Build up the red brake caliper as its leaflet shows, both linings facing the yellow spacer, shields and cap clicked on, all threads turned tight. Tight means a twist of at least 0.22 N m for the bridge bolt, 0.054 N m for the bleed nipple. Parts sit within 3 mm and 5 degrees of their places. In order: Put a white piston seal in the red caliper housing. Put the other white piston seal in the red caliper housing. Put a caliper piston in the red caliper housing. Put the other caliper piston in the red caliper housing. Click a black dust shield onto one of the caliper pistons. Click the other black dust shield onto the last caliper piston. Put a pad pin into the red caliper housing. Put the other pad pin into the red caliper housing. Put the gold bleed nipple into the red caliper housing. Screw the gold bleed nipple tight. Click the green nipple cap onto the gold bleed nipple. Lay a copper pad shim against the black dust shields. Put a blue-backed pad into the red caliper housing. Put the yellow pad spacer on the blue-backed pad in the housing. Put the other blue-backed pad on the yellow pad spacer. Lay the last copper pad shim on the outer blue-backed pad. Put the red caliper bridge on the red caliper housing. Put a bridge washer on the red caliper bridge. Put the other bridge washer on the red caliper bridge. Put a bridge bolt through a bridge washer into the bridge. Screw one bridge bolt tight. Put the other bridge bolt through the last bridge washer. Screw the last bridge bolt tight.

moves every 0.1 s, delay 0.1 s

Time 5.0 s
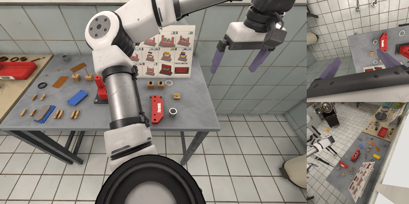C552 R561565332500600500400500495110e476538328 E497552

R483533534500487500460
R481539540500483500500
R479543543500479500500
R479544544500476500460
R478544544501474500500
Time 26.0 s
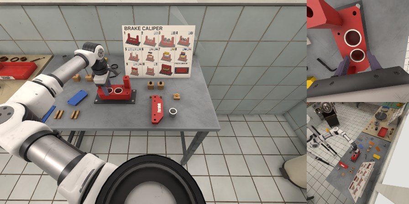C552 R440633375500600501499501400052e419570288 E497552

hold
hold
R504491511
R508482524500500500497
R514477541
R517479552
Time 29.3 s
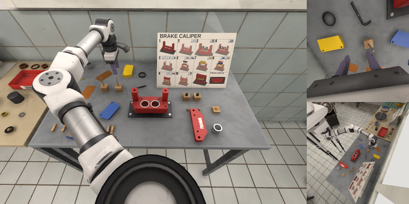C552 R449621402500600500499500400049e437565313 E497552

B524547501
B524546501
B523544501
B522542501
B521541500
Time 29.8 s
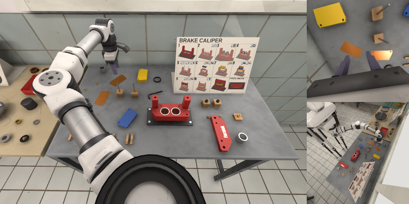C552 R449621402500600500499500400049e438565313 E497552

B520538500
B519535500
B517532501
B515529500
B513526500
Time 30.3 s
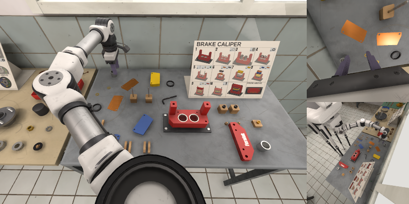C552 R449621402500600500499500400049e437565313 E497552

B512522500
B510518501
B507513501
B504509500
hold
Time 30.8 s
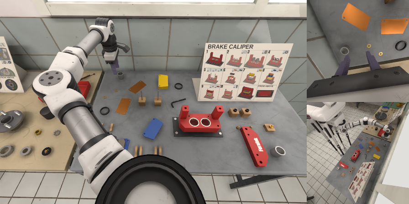C552 R449621402500600500499500400049e438565313 E497552

hold
hold
hold
hold
R501502502
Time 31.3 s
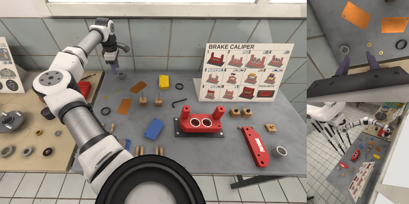C552 R449621402500600500499500400049e437565313 E497552

R506511514
R511522526500501500500
R513532531
R511533526
R507522515
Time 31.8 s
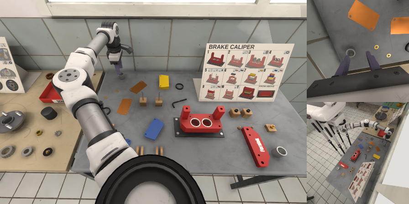C552 R452629410500600500498500400049e446570320 E497552

R502508506
hold
hold
hold
hold
R492505505500500509500
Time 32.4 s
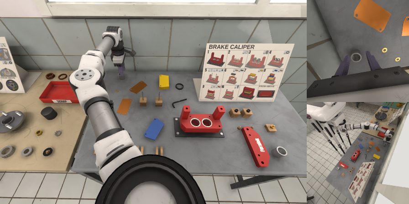C552 R454634415500600500498500400049e451573324 E497552

R485511510500500516500
R489518509500501514500
R495521503500500506479
R499515500
hold
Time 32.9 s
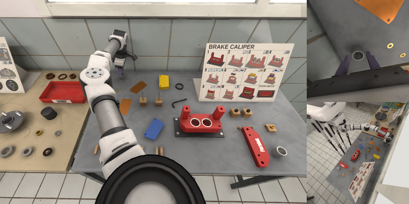C552 R450639417485599500498500400049e456575327 E497552

hold
R500500500
hold
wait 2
R500494499
R500488499
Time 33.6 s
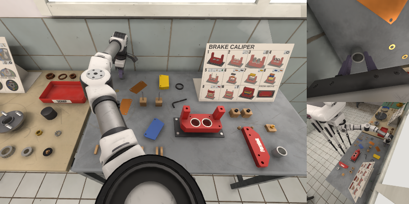C552 R450642417485599500498500400037e456576327 E497552

R503478497
R508472493
R522471480
R536474468
R546477458
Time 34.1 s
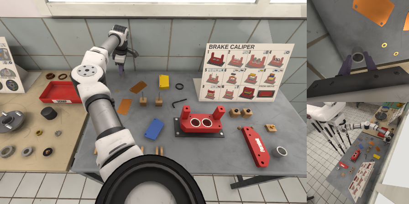C552 R454632414484599501498500400037e451569324 E497552

R549479455
R550481454
R551481454499500499500
R551481453
R551481453
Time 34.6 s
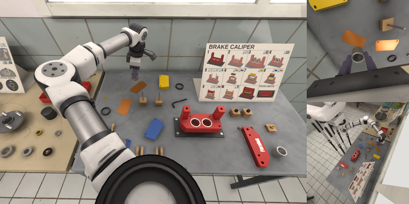C552 R478621392484599501498501400037e440559314 E497552

R551482454
R551481454
R551481454
R551481454
R552481454
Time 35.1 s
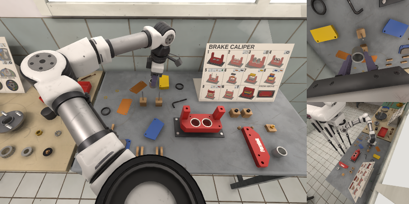C552 R503612368484599501498501400037e441551313 E497552

R551481454
R551481454
R551481454
R551482454
R550487456
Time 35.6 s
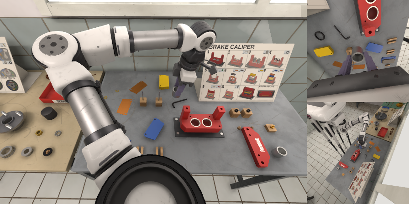C552 R528603345484599501498501400037e451543318 E497552

R543500463
R533516471
R521536481
R512550489e513523515
R506551495e507526513
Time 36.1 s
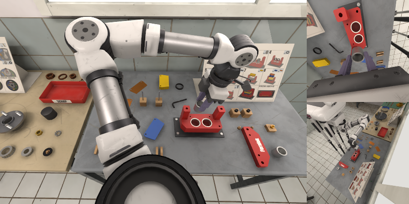C552 R547607328484599501498501400037e467541325 E497552

R502542498
R500524500
hold
hold
hold
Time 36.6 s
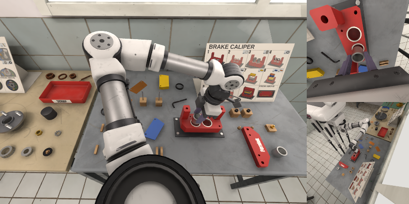C552 R548624327484599501498500400037e469549329 E497552

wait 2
R500501499
R501504498
R501505498
R500505498
R499506499
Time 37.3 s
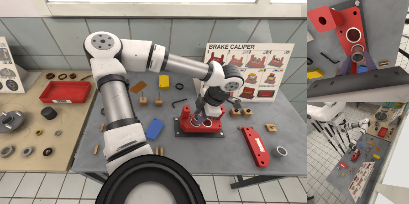C552 R548625326484599501498500400037e469550329 E497552

R499506499
R500506500
R500505500
R500504500
hold
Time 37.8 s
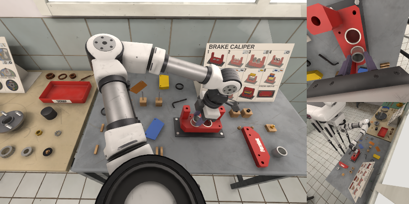C552 R548628326484599501498500400037e469551330 E497552

R500500500
hold
hold
R500505500
R500513500500500501510
R500513500
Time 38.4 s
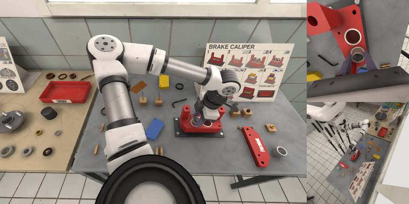C552 R548630326484599501498500400037e470552330 E497552

R500507500
hold
R500501499500500500500
R500496499
R500489499500500500503
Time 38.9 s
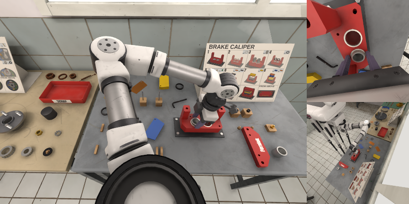C552 R548633326484599501498501400047e471553331 E497552

R506485495
R516486490500500499500
R531491480500500498500
R545496472500500498500
R554500466500500497500
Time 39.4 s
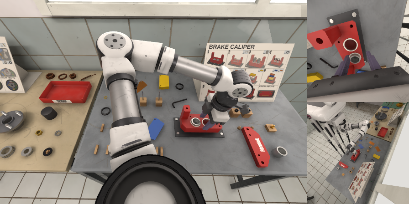C552 R557627320485599501498501400050e476551332 E497552

R557502466500500497500
R558502468500500496500
R559501471500500495500
R561501475500500495500
R563502478499500495500
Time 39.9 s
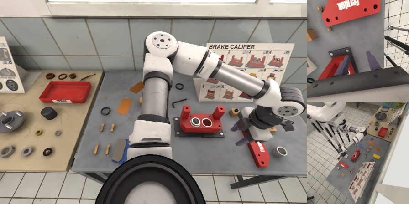C552 R586627304491600501498501400050e505552336 E497552

R564502483499500496500
R565502487500500496500
R565502490500500496500
R565503491500500496500
R555507493
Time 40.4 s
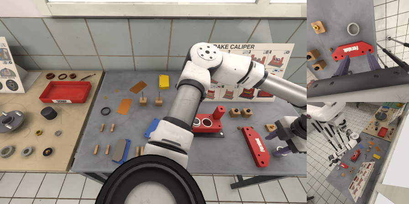C552 R616628297497600500498500400050e535557330 E497552

R540512495501500498500
R522512499
hold
R501501501
hold
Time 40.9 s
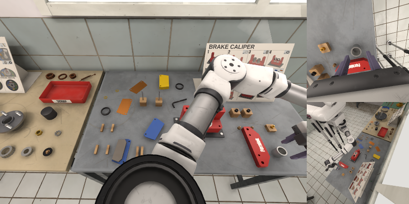C552 R633632294499600500498500400050e549562323 E497552

hold
R500508503
R501519505
R501524505
R500522502
R500514500
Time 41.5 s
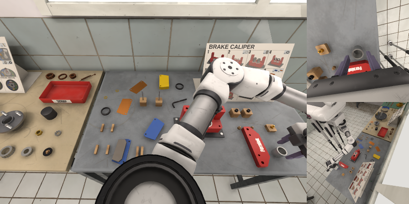C552 R634638296499600500498500400050e549565323 E497552

hold
hold
R500500500500500500478
hold
hold
hold
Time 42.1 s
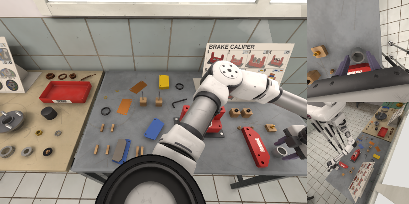C552 R634642296500600500498500400050e550567323 E497552

hold
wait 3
R500494500
R499487500
R495479500
R488474499
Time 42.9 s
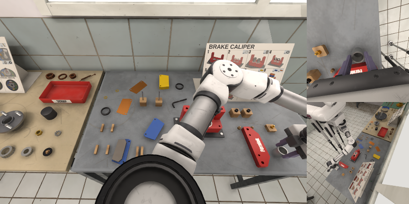C552 R633640296500600500498500400037e549565323 E497552

R470474496
R450477493
R436482493
R432485494499500500500e442486520
R431486501e438489517
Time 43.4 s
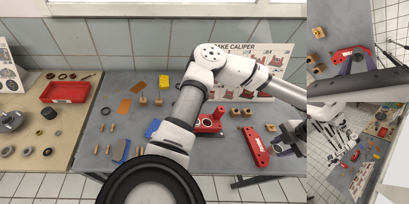C552 R615628294500600501498501400037e534556330 E497552

R432486510
R436486523
R440486533
R447486544
R453488550
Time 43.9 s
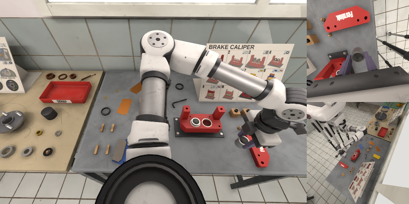C552 R582622301501600500498500400037e500551335 E497552

R459494552
R463502547
R474512533
R486519518
R495515507
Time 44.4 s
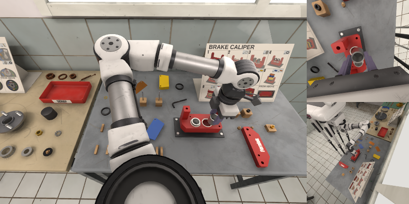C552 R563620324500600500498500400037e473553332 E497552

hold
hold
hold
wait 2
R501499500
hold
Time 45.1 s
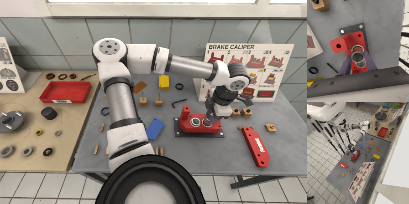C552 R561624326500600500498500400037e472555332 E497552

hold
hold
R500501500
R500503500
R500505500
R500506500
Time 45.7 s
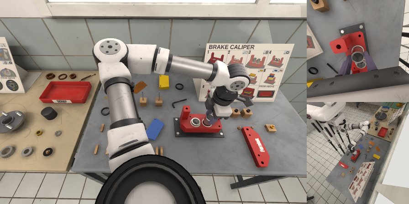C552 R561625326500600500498500400037e472555332 E497552

R500506500
R500506500
R500505500
R500505500
R500504500
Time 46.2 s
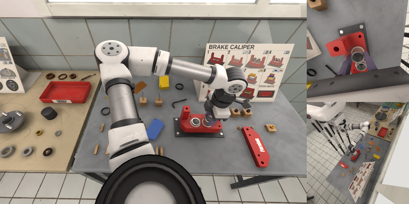C552 R561628326500600500498500400037e473557332 E497552

R500502500501500500500
hold
hold
R500508500
R500515500500500500510
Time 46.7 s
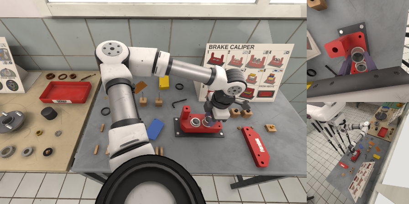C552 R561629326500600501498501400037e473557333 E497552

R500513500
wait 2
R500501499
hold
R500500500
R500493500
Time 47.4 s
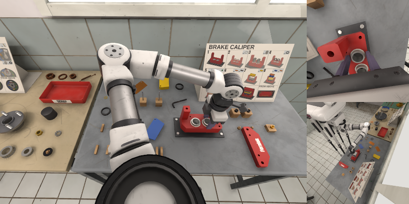C552 R561633326500600501498501400047e473559333 E497552

R500485500
R500473500
R499466500500500500513
R494463502e491488494
R485467503e484490491
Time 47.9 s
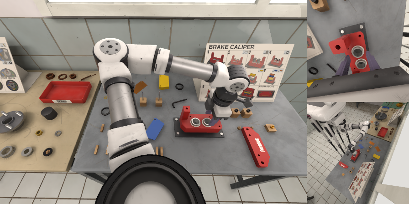C552 R561624326500600501498501400047e472554332 E497552

R468475507
R452484510
R441493512
R437499513
R435503514
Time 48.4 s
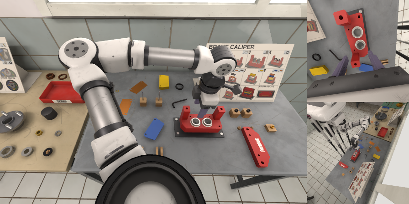C552 R543612330500600501498501400060e454551322 E497552

R435503514
R435505513
R435507513
R435510513
R436512514
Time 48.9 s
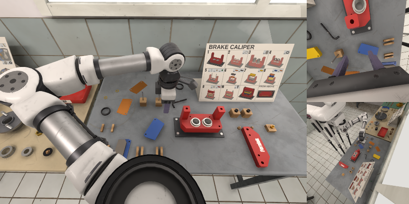C552 R510614336500600501498501400060e428557300 E497552

R436514514
R437515513e479517460
R437517513
R438519513
R438521513
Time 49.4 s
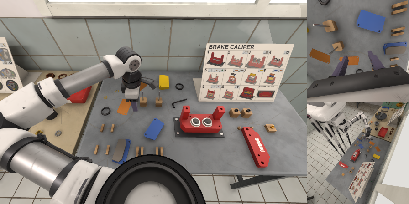C552 R478622343500600501498501400060e415565278 E497552

R438522512
R438523512
R442524512
R454524510
R467523507
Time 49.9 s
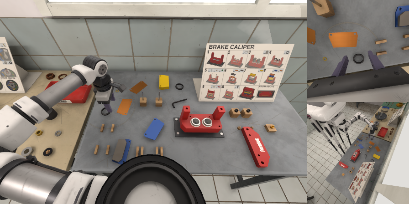C552 R447633349500600500498500400060e411571266 E497552

R484515504
R494505502
R500500501500500500500
hold
hold
R499511499
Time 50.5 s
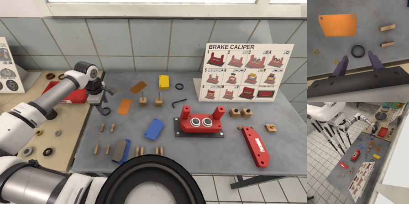C552 R438639351500600500498500400060e411574265 E497552

R498521499
R498524499
R499518500
R500510500
hold
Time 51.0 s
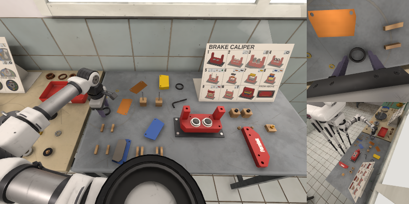C552 R437647351500600500498500400060e411578265 E497552

hold
R500500500500500500476
hold
hold
hold
hold
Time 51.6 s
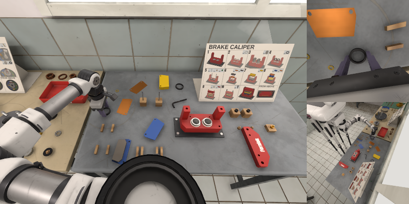C552 R437648351500600500498500400049e411579265 E497552

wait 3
R500494500e500500500
R502487499e500497500
R513480497
R527475494
R543472491
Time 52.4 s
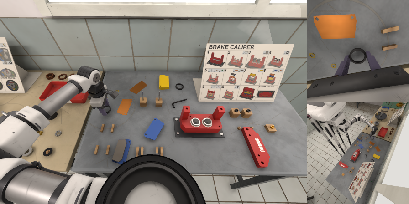C552 R440643350500600501498501400049e411577265 E497552

R554469489
R560468487499500500500
R561468487
R562469486
R563471486
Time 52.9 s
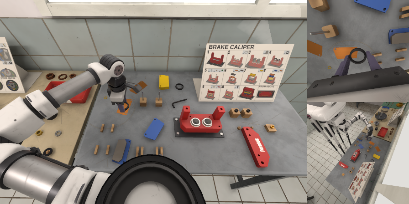C552 R468627344499600500498500400049e413568272 E497552

R563473486e514487535
R564475486e518486539
R565478486
R566480486
R566483486
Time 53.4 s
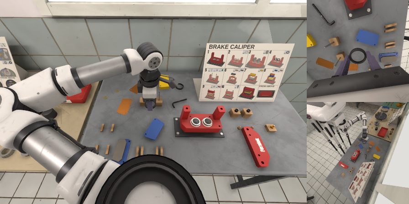C552 R501614337499600500498500400049e421559290 E497552

R567485486
R567488485
R566490485
R560499487
R552511489
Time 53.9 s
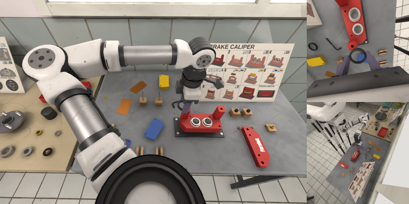C552 R531608330499600500498500400049e443550314 E497552

R538528492
R525541495
R512546497
R504541499
R500524500
